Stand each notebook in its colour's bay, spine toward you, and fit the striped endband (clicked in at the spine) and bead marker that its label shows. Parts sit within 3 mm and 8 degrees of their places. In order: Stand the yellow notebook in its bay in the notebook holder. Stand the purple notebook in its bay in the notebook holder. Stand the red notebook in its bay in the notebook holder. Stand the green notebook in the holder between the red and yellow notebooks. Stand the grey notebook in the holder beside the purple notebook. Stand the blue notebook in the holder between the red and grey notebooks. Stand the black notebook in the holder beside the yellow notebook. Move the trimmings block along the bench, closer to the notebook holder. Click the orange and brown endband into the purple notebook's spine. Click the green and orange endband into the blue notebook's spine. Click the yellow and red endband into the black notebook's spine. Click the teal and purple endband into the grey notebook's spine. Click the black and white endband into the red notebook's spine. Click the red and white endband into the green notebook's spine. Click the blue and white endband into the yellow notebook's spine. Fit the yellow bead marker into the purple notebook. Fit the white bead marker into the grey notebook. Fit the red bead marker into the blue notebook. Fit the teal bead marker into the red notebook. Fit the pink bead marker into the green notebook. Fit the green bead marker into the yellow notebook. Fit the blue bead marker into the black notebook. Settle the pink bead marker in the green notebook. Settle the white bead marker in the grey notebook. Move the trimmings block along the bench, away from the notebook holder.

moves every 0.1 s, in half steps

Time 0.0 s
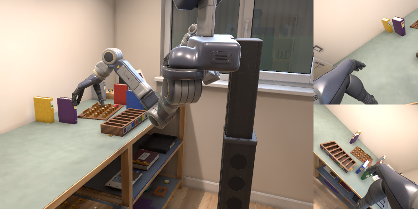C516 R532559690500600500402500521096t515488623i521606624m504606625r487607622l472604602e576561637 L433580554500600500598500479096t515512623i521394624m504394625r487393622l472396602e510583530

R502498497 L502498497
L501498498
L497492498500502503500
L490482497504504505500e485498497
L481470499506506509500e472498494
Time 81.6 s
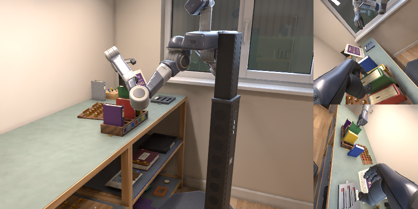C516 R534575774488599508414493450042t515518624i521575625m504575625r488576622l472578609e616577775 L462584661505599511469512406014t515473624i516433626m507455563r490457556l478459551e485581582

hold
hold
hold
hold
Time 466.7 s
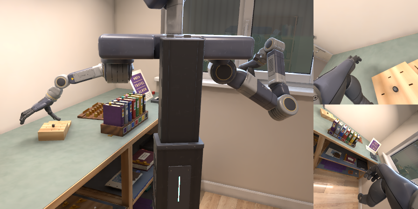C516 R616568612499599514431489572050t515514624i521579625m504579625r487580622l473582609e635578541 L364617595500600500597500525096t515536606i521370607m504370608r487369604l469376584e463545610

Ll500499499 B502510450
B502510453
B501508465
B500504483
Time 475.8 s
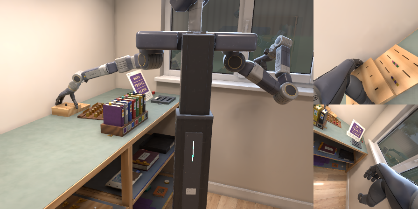C516 R654568678500599514440489579050t515514624i521579625m504579625r487580622l473582609e665578604 L361631711499600500592501461096t516522618i521387620m504388621r487388620l472394601e457556683

hold
L500498497500500500500
Lt496480505r500513504e494484500
Le487470499
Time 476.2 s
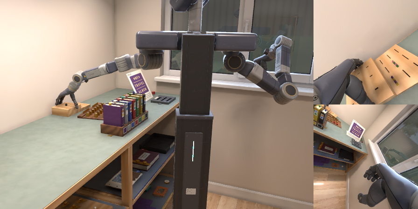C516 R654568678500599514440489580050t515514624i521579625m504579625r487580622l473582609e665578604 L361631711499600500592501460096t517522618i521387620m504388622r487388620l472394601e456555683

L500500497e484464496
Lt495480505r501512503e483466495
Le487470493
Le483474492
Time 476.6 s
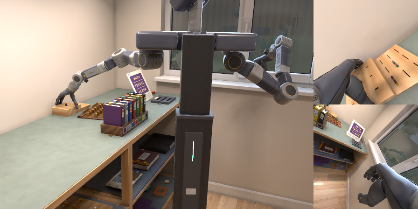C516 R654568678500599514440489579050t515514624i521579625m504579625r487580622l473582609e665578604 L361630711499600500592501461096t516522618i521387620m504388622r488388620l472394601e453547682

L501500499e486476492
Le487484493
hold
Lt494480505i501519506r501513504
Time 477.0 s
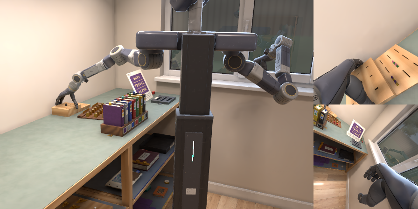C516 R654568678500599514440489579050t515514624i521579625m504579625r487580622l473582609e665578604 L361630711499600500592501461096t516522618i521386620m504388622r488388620l472394601e451543681

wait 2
B501499500
B507497500
B516494500
B525491500
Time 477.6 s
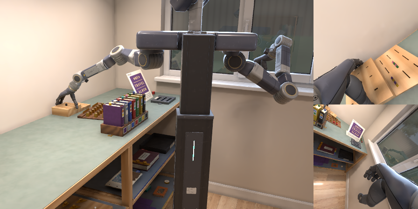C516 R655568680501599514440489579050t515514624i521579625m504579625r487580622l473582609e666578607 L361630712499600500592501461096t513522618i521386620m503387621r487388620l472394601e452544684

B533488500
B540485499
B546483499
B551481499
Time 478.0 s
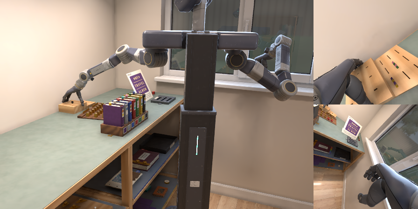C516 R662568697501599514440489579050t515514624i521579625m504579625r487580622l473582609e672578623 L368630729499600500592501461096t512522618i521387620m504387622r487388620l472394601e458543700

B554480500
Lt499481505i501520505m501508501 B557479500
B558478500
B558478500
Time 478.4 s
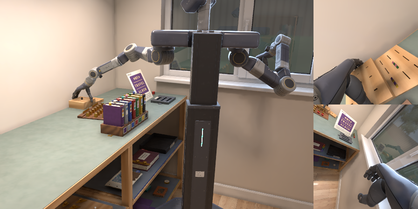C516 R672568722500599514440489579050t515514624i521579625m504579625r487580622l473582609e682578648 L378631754499600500592501461096t512522618i521387620m504388621r487388620l472394601e468543725

Lt500481506r501513504 B557479500
B554480500
B550481500
Lt501480506r500512503 B545483500
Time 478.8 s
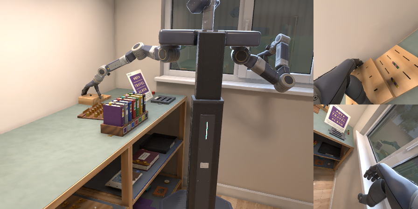C516 R681568746500599514440489579050t515514624i521579625m504579625r487580622l473582609e692578672 L388630778499600499592501461096t512524617i521388620m504388621r487388620l472394601e478543749

B538485500
B531488500
Lt502480506m500507502r500512504 B523491500
B515495500
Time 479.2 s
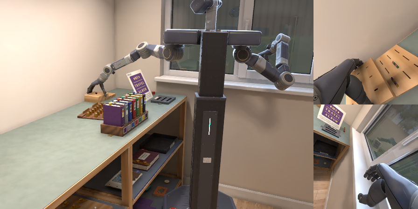C516 R687568761500599514440489580050t515514624i521579625m504579625r487580622l473582609e698578686 L394630793499600499592501461096t514524617i521388620m504388621r487389620l472394601e484543763

hold
Li501518505m500507501r500510503
hold
hold
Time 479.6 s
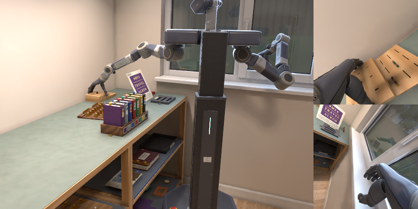C516 R687568761500599514440489580050t515514624i521579625m504579625r487580622l473582609e698578687 L395630794499600500592501460096t516524617i521388620m504389622r487389620l472394601e484543764

hold
hold
Lt497480505r501509502
hold
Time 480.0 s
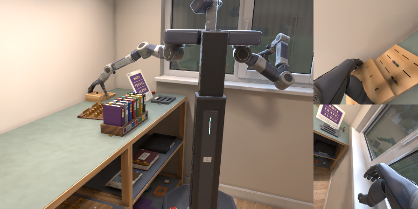C516 R688568762500599514440489579050t515514624i521579625m504579625r487580622l473582609e698578687 L395630794499600500592501460096t517523618i521388620m504388622r487389620l472394601e484543764

hold
L504498507500502500500t496480505r500513504
L512498517
L517498525500504500500e519512513
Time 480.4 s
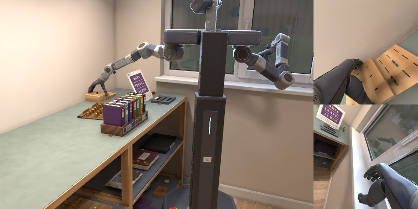C516 R687568762500599514440489579050t515514624i521579625m504579625r487580622l473582609e698578687 L395630795499600500592501460096t516523618i520387620m503388621r487389620l472394601e485544765

L522498529t496480506i501519506r502511503e520512514
L520498528500504500500e518506510
L521498527500506500500e516506510
L523500525e516502510
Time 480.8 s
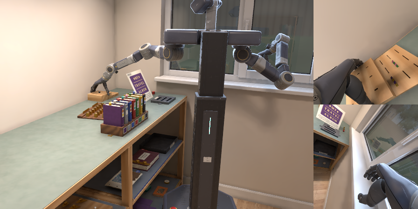C516 R687568762500599514440489579050t515514624i521579625m504579625r487580622l473582609e698578687 L399630801499600499591501458096t514523617i520387620m503388621r487389620l472394601e489545767

L523500525501504499500e514500508
R501500499 L523498525501504499500
L524498527500506500500
L523500528
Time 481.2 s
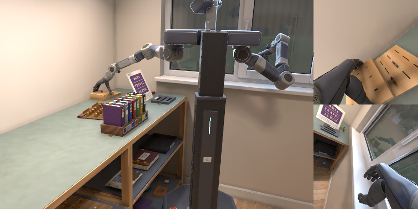C516 R687568762500599514440489579050t515514624i521579625m504579625r487580622l473582609e698578687 L403630805499600500589501455096t513523617i520388620m503388621r487388620l472394601e492545769

L523500525500504500500t499480505
L524498524500504500500
L526498525500506500500
L523498525
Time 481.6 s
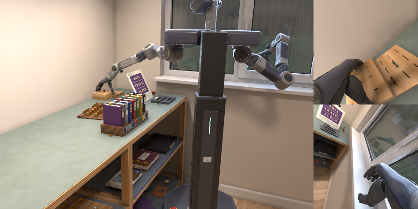C516 R687568762500599514440489579050t515514624i521579625m504579625r487580622l473582609e698578687 L407631810499600500588501453096t514522618i520387620m503388621r487388620l472394601e495546771

L523498525500504500500
L524498524500504500500
L526498522501504499500t499481506i501521506m500508502r501513504
L526498522501504499500
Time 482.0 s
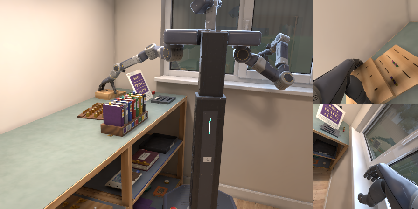C516 R687568762500599514440489579050t515514624i521579625m504579625r487580622l473582609e698578687 L411631815499600500587501451096t514522618i520387620m503388621r487388620l472394601e498546772

L521498521500504500500
L514500514i501520505r501510503
L510500507
hold
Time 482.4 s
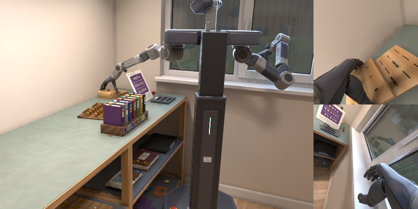C516 R688568762500599514440489579050t515514624i521579625m504579625r487580622l473582609e698578687 L414630817499600500586501450096t514524617i520388620m503388622r487389620l472394601e500547773

hold
L500498497500500500500
L500498497
hold
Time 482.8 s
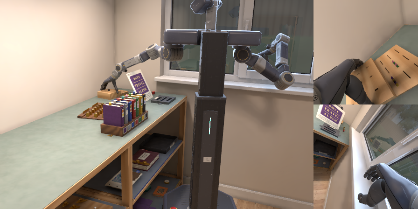C516 R688568762500599514440489580050t515514624i521579625m504579625r487580622l473582609e698578687 L414630818499600500586501450096t515524617i521388620m504389622r487389620l472394601e500547773

hold
Lt498481506i500516505m500506501r500507502
Lt499492503i500506502m500502500r500503501l500499500
Lt500501500i500499500m500499500r500499500
Lt500502499i500499499m500498499r500498499l500498499
Lt500503498i500498498m500497498r500498498l500497498
Lt499503497i500497497m500496497r500497498l500496497
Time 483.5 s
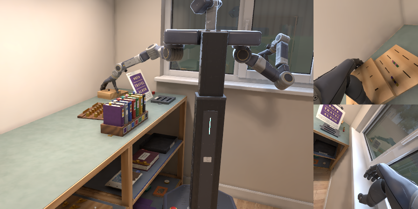C516 R688568762500599514440489579050t515514624i521579625m504579625r487580622l473582609e698578687 L414630818499600500586501450096t516527616i521386619m504386621r487387619l472392600e500546773

Lt505508493i500490492m500490493r500490492l499488489
Lt499506494i500491494
Lt499502498i500494497r500494495
Lt497498501r500496497
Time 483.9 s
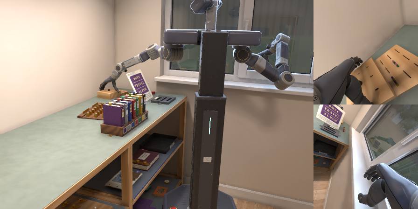C516 R688568762500599514440489579050t515514624i521579625m504579625r487580622l473582609e698578687 L414630818499600500586501450096t516533610i521376612m504377614r487377612l472383592e500546773

hold
L501484499l499497497
L503462500500502500500
L503432500
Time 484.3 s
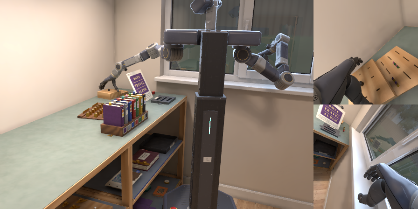C516 R687568762500599514440489579050t515514624i521579625m504579625r487580622l473582609e698578687 L414627818499600500586501449096t515531612i521376613m504376614r487375610l471381591e501544774

L501410499e514442505
L501400499e514436503
L500400497e514442500
L500418497
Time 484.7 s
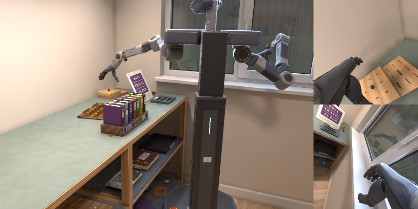C516 R688568762500599514440489579050t515514624i521579625m504579625r487580622l473582609e698578687 L414606818499600500586501449096t515531612i521376613m504376614r487375610l471381590e504531775

L500440497
L500466497
hold
hold
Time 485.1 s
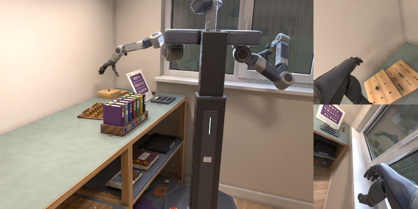C516 R688568762500599514440489579050t515514624i521579625m504579625r487580622l473582609e698578687 L414598818499600500586501449096t515531612i521376613m504376614r487375610l471381590e505527774

hold
hold
hold
L501498499
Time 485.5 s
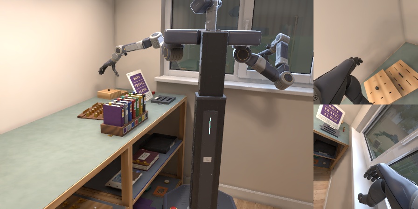C516 R688568762500599514440489579050t515514624i521579625m504579625r487580622l473582609e698578687 L414598818499600500586501449096t515531612i521376613m504376614r487375610l471381590e505527774

hold
hold
hold
hold
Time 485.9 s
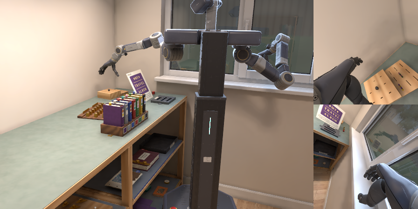C516 R688568762500599514440489579050t515514624i521579625m504579625r487580622l473582609e698578687 L414598818499600500586501449096t515531612i521376613m504376614r487375610l471381590e505527774

done
